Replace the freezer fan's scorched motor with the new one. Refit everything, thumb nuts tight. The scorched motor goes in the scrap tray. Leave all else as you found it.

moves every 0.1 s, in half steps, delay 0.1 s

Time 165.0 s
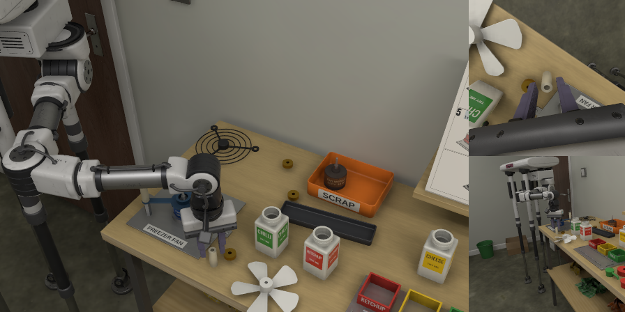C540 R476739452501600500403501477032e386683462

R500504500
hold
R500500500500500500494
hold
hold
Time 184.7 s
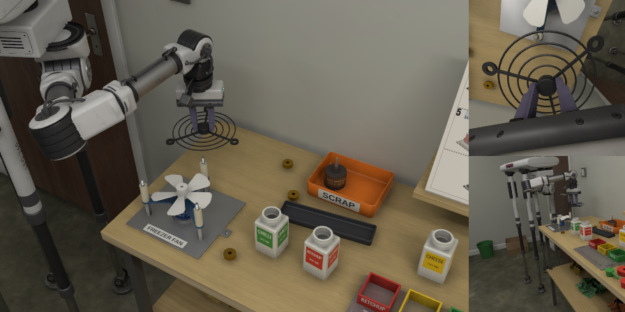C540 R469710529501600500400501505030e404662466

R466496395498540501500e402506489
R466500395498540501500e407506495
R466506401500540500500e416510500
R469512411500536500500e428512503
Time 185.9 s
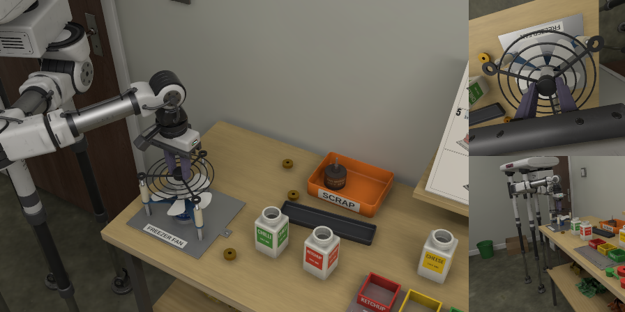C540 R457714491500600500415501553030e371667463

R500524500
R500522500
R500520500
R500518500
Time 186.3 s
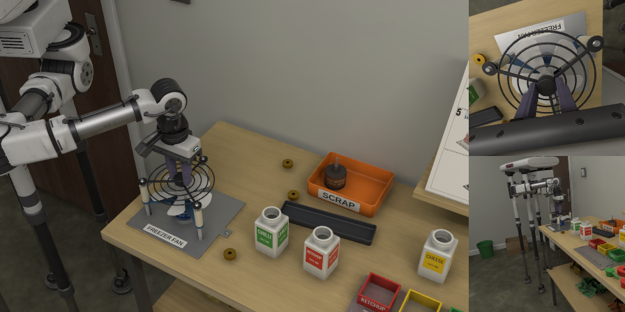C540 R457719491500600500415500553030e371670463

R500512500
hold
hold
R500502500500500500513
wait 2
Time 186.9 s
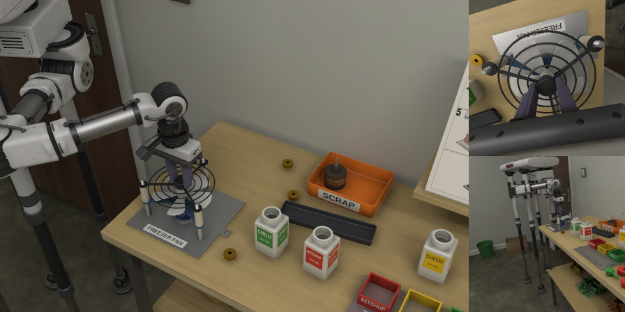C540 R457721491500600500415500553030e371672463

hold
hold
hold
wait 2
R501478497
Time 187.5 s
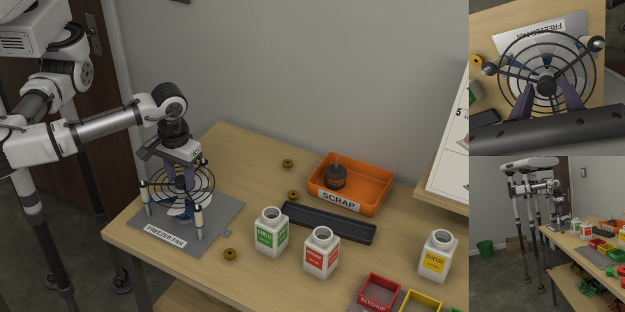C540 R457722491500600500415500553043e371672463

R506458493500504500500
R521458474500516500500e516474501
R539472453500532500500e527474501
R557486433500544500500e539480499
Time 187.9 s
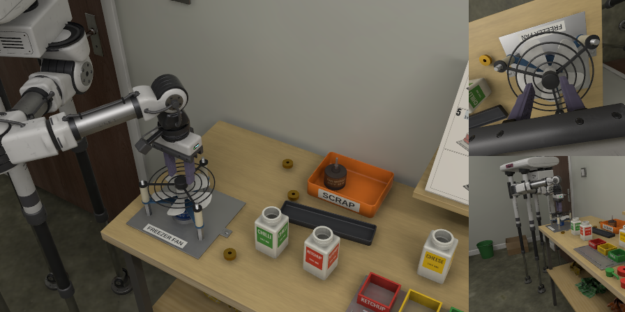C540 R459715489500600500418500557043e372668463

R567498422500552500500e547490497
R567512417500554500500e552498497
R565526418499552498500e555506498
R561548427497548499500e555520498
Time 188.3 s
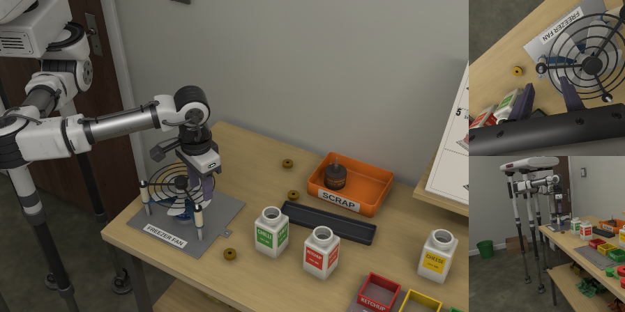C540 R472714473500600501444500583043e383666463

R554568437498542501500e548528499
R539586453499530498500
R523594469499520498500
R511582486
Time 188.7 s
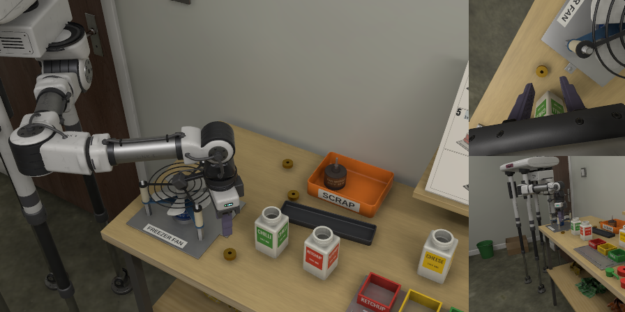C540 R484727459500600501472499596043e393672462

R505562496498504501500e504524500
R502534499e501510497
hold
hold
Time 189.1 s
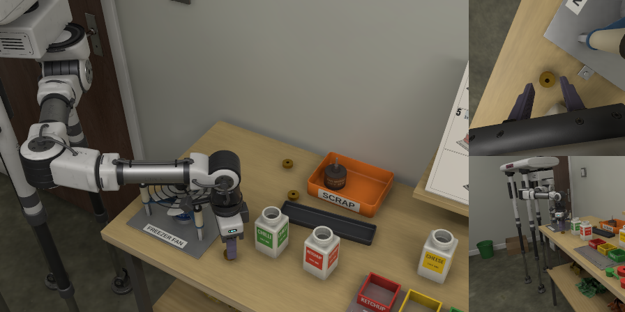C540 R485741457500600500477500597043e395678462

hold
R500514500
R499528498
R498532501
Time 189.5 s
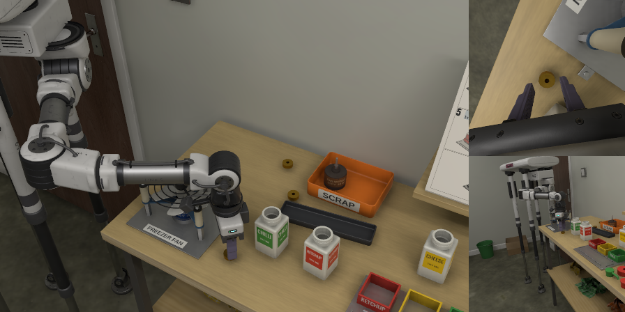C540 R485741457500600500477500597043e395679462

R498528501
R500516500
hold
hold
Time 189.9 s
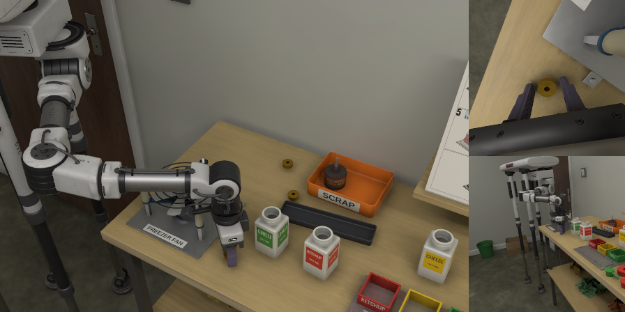C540 R485748457500600500477500597043e395682462

R500500500499500498460
R500500500499500498460
R500500500502500499460
hold
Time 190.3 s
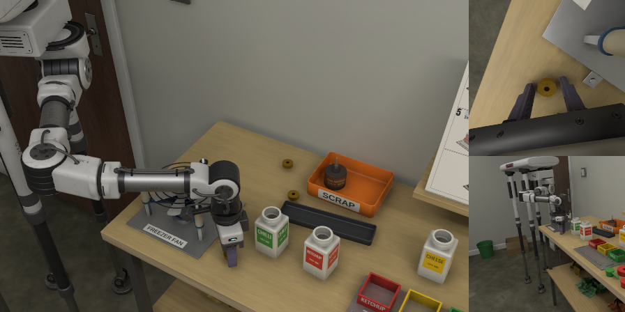C540 R485748457501600500477501597043e395682462

R500500500500500500500
R498500501500500500468
hold
R500500500
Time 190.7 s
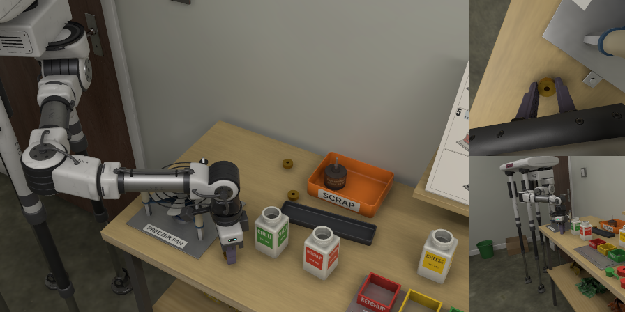C540 R485748457501600500477500597027e394682462

hold
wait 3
R500480500500480500500
R500458500500456500500e499474498
R498442501498430501500e500464500
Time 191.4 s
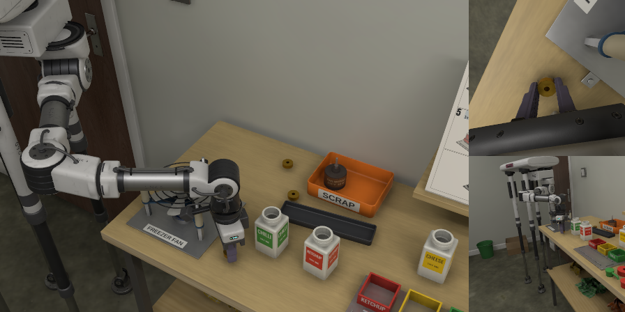C540 R485745457501600501467500594027e394682462

R496436502498408501500e494464501
R494432505500400500500e494468501
R490432507501398502500e489472501
R485436511501398502500e489474501
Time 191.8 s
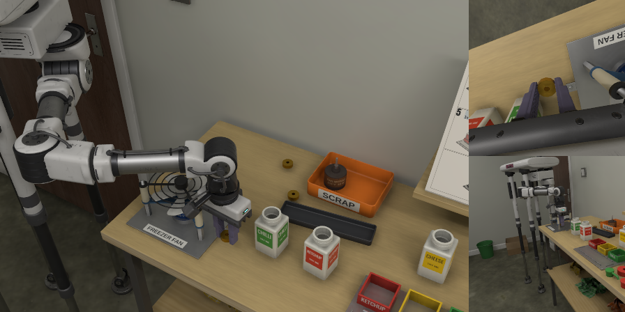C540 R484731458501600500415501553027e393674462

R481438516500398500500e480476500
R473444522500398500500e476480500
R466448527501398502500e471484500
R465450530501398502500e471488500
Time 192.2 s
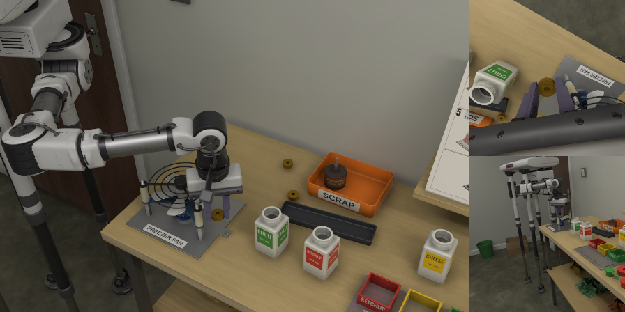C540 R479718462501600500402500478027e389669462

R464452531500398500500e470488501
R463456529500402500500e470492501
R465462528501410502500e474494501
R475482521501432502500e482504500
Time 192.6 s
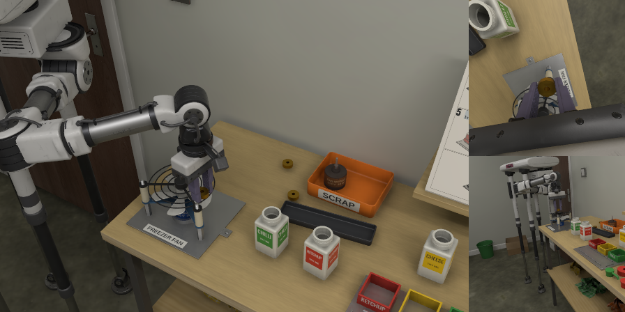C540 R471708468500600500443500418027e382667462

R484500512500458500500e487506500
R494504505502480499500e491504500
R498502501e500502500
Re500500500
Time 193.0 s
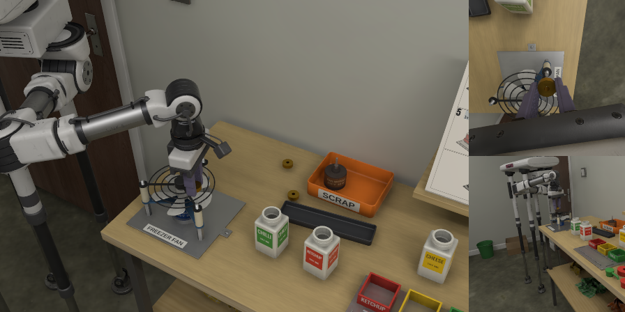C540 R467707471500600500468500405027e379667463

hold
R500502500
R500520500
R500538500
R500542500
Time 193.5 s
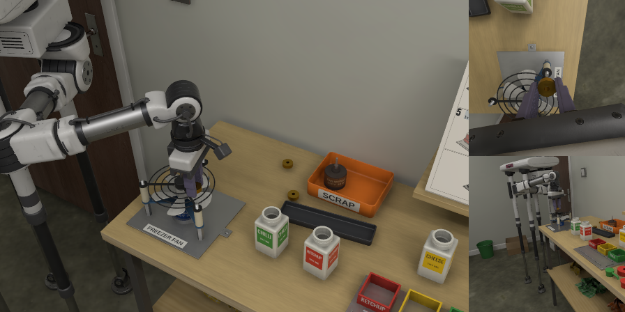C540 R468709471500600500468500405027e379668462

R498540501
R498532501
R501522502
R500512500
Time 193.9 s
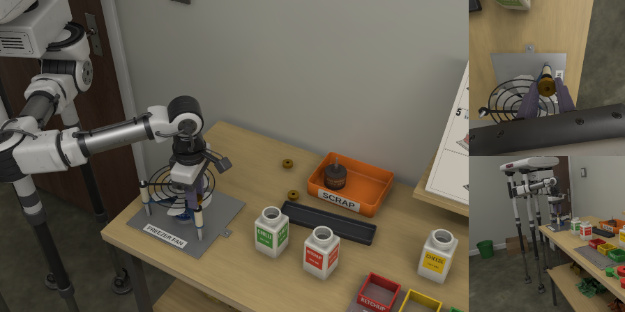C540 R467717471501600500468500405027e378674462

R500502500498500501500
hold
hold
R500508500500494500500
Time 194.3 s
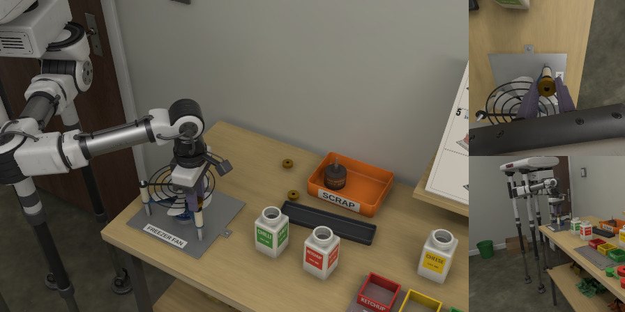C540 R467719471500600500468500405027e378674462

R500514500500498500500
R500512500500542500500e498494501
R502504499500590500500e498486501
R502504499500614500500
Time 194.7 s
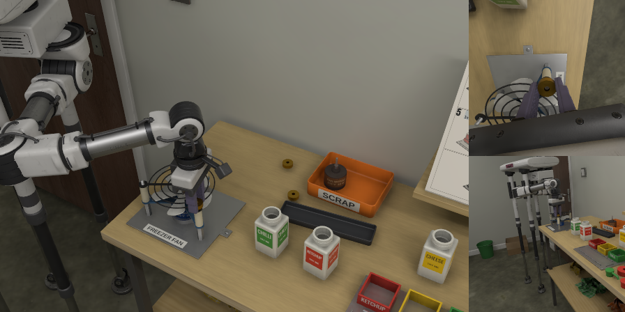C540 R467720471500600500465500406027e378674462

R500504500500620500500e498490501
R500504500499620498500
R500504500500620500500e498490501
R500504500500620500500e496484502
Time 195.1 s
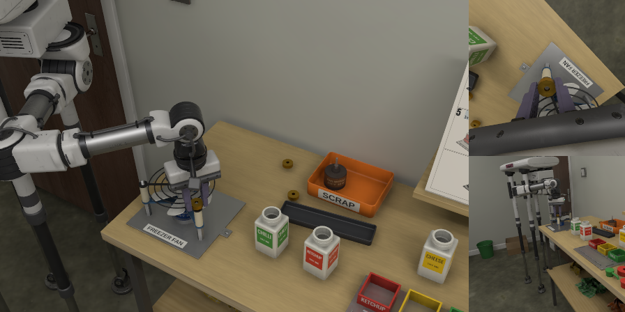C540 R467720471500600500407500463027e378672462

R500504500500620500500
R500504500500620500500e496486502
R500504500499620498500
R500504500499620498500e495484503
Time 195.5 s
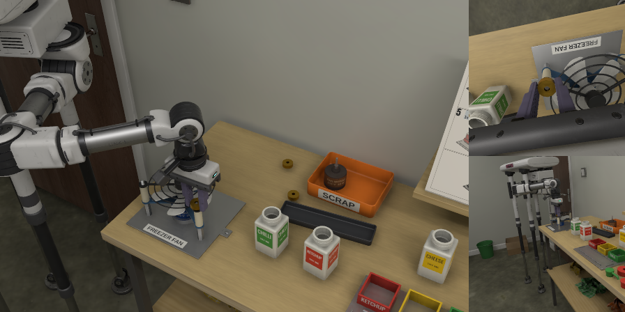C540 R467720471500600500418500558027e378669462

R500504500500620500500e497478504
R500504500500620500500
R500504500499620498500e497482504
R500504500499620498500e495476504
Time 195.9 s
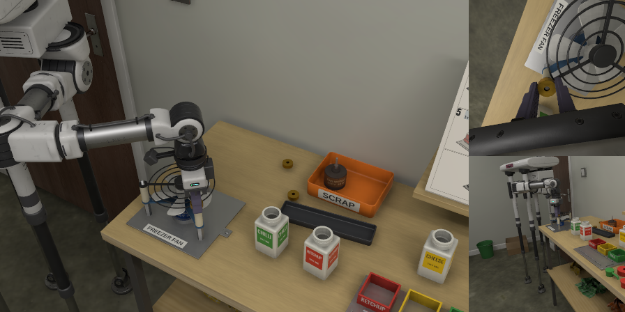C540 R467720471500600500494500600027e377665463

R500504500499620498500
R500502500500620500500e498476505
R500502500500620500500
R500502500499620498500e499474507
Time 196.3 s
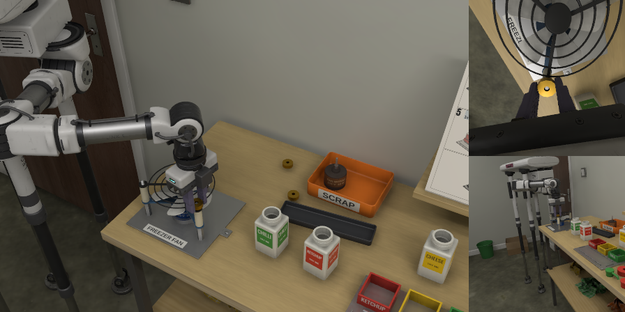C540 R467720471500600500566500575027e377660464

R499502498499612498510
R499502498500570500500e500482504
hold
hold
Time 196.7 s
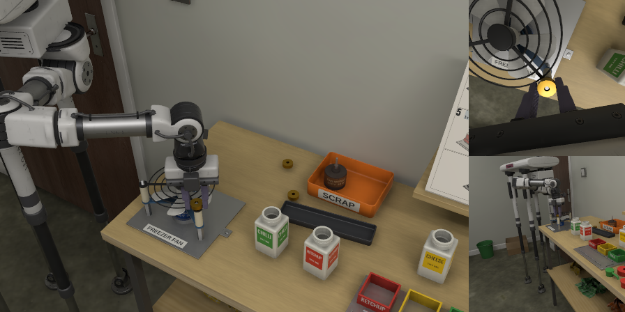C540 R467721471500600500600500499035e377655465

R500500500499492498500
R503500501499452498500
R503500501500410500500e497520495
R500500500501390502500
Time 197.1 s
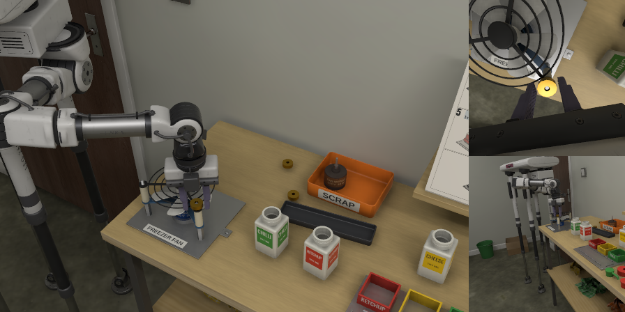C540 R467721471501600499599499513037e377656465

R500500500500386500500e499526494
R500500500500386500500
R500500500500386500500e498518496
R500500500498386501500
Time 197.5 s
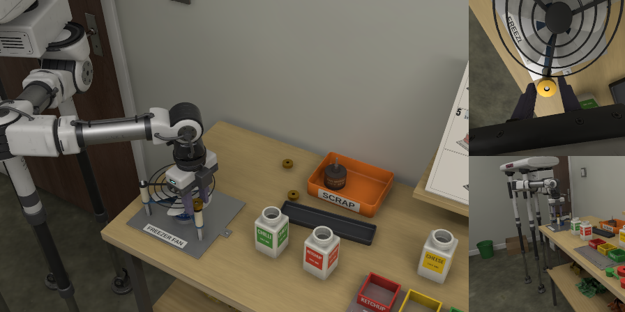C540 R467721471501600500557499582037e377662464

R500500500498388501500e503518496
R500500500500386500500
R500500500500386500500e501516497
R500500500500386500500
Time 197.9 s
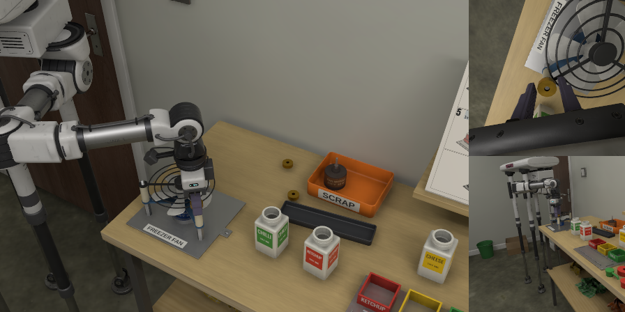C540 R467721471501600500475500597037e377666463

R500500500498386501500e504514498
R500502500498386501500
R500500500500386500500e504514498
R500500500500386500500
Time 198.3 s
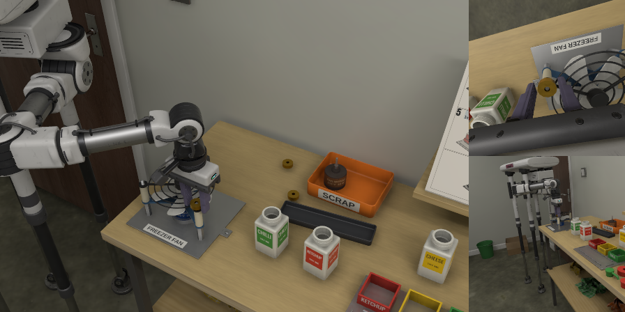C540 R467721471500600500410500544037e377670462

R500500500500388500500e502508499
R500500500500388500500
R500500500498386501500e502508499
R500500500498386501500
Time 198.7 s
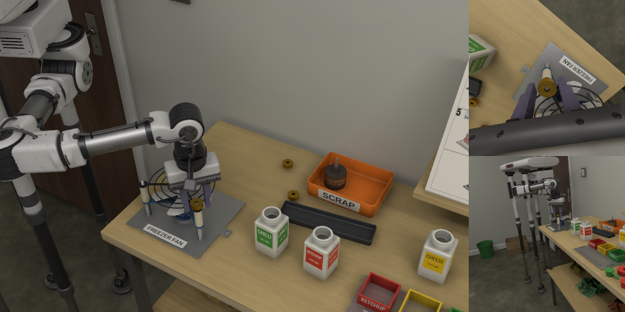C540 R467721471500600500408500462037e378673462

R500500500500386500500e502510499
R500500500500386500500
R500500500500394500463e500506500
R501500502500434500500
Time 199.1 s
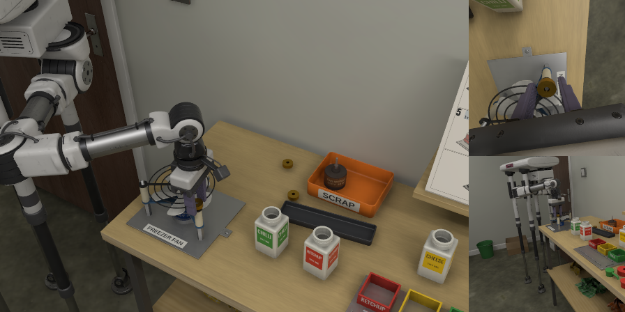C540 R467720470500600500469500405037e378675462

R500500500500476500500
hold
R500500500
hold
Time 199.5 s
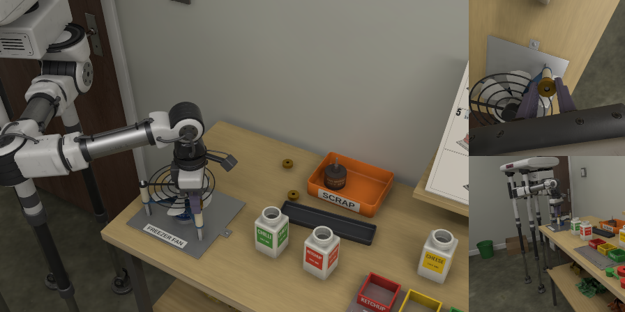C540 R467721471500600500498500400027e378675462

hold
hold
R500500500500550500500
R500500500500600500500e500492500
R500500500500616500500
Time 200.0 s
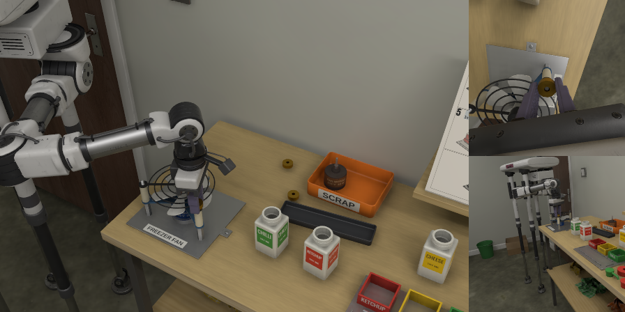C540 R467721471500600500473500404027e378675462

R499500498500618500500e498488501
R499500498500618500500
R500500500500618500500e498488501
R500500500500620500500e496482502
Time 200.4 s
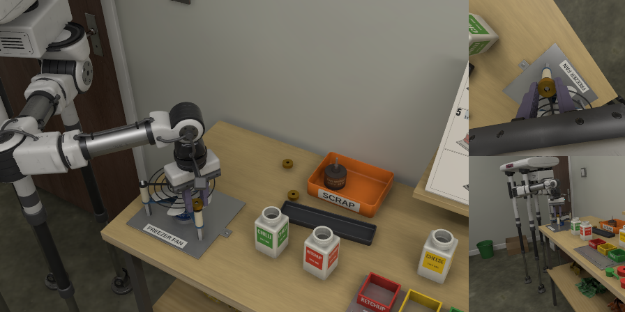C540 R467721471500600500408500460027e378673462

R500500500500620500500
R500500500500618500500e496484502
R500500500499618498500
R500500500499618498500e495482503
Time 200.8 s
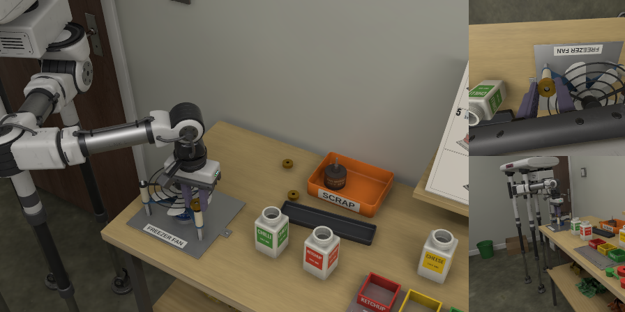C540 R467721471500600500411500546027e378670462

R500500500499618498500
R500500500499620498500e495482503
R500500500499620498500
R500500500499618498500e495476504
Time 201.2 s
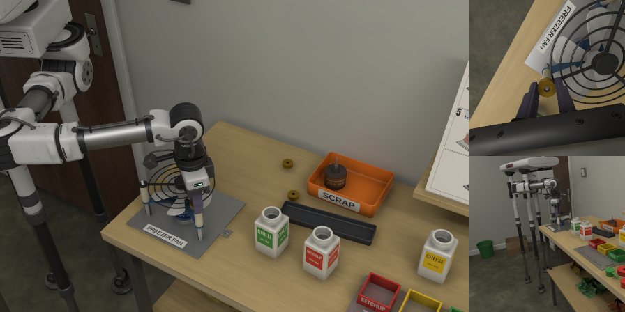C540 R467721471500600500481500598027e377666463

R500500500499618498500
R500500500500618500500e500478504
R500500500500618500500
R500500500500620500500e498474505
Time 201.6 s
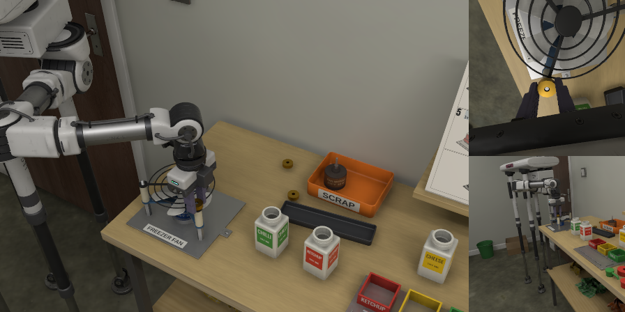C540 R467721471501600500564500577027e377662464

R500500500500620500500
R500500500500618500500e499472507
R500500500500610500510
R500500500500570500500
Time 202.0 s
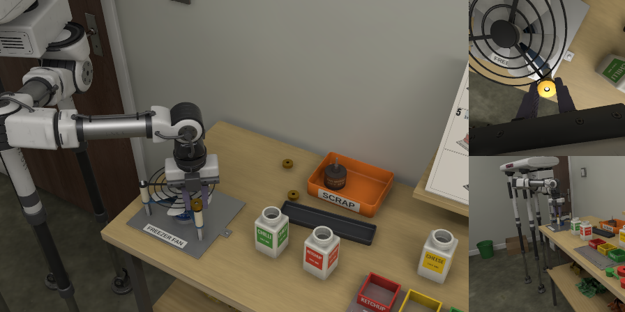C540 R467721471500600500600500499027e377656465

hold
hold
hold
hold
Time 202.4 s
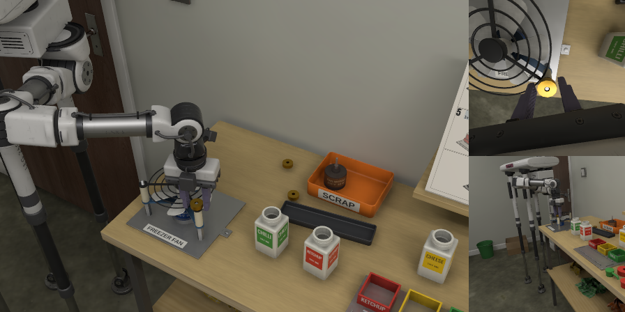C540 R467721471500600500598500479037e377655465

R500500500500492500500
R500500500500454500500e499506498
R500500500500410500500
R500500500500390500500e497522495
